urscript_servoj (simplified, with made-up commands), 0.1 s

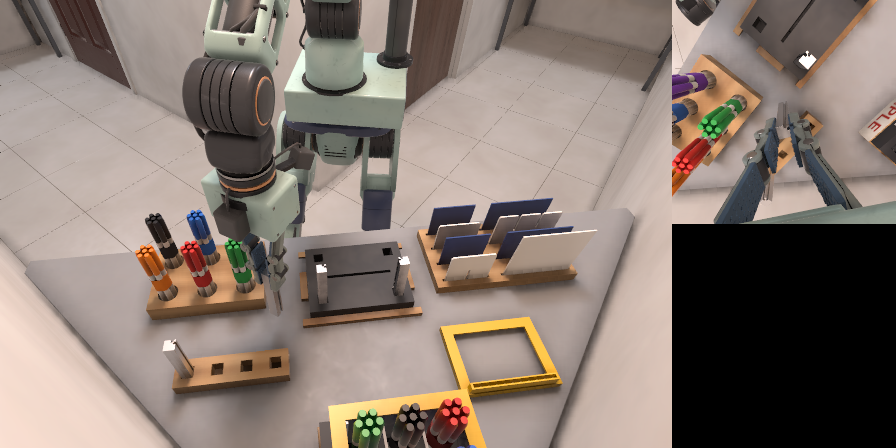R joints -1 34 -6 92 4 54 15, 563 -24 155, 0 0 -100, 35 94 0, 15. Torso joints 362. Base. Camera 887 119 625, -68 -9 -73, -13 99 0
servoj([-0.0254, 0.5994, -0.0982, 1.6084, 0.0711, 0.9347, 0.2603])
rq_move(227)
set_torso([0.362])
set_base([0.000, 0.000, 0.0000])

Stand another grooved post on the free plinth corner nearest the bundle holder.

servoj([-0.0722, 0.5458, -0.1379, 1.7047, 0.0933, 0.8944, 0.4197])
rq_move(255)
